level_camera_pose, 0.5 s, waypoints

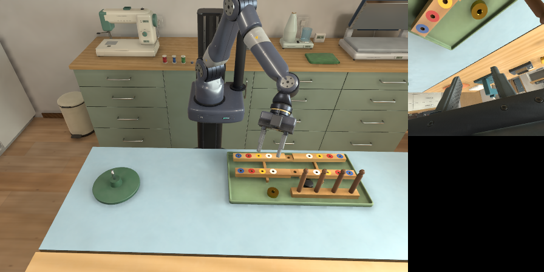R 207 584 621, -29 71 -64, 90 -3 -44, 52. Base. Camera 766, 0 64 77, 100 1 0
R552646405471571436590497456052 B500500500

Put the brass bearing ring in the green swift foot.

R559674395486586451596499471052
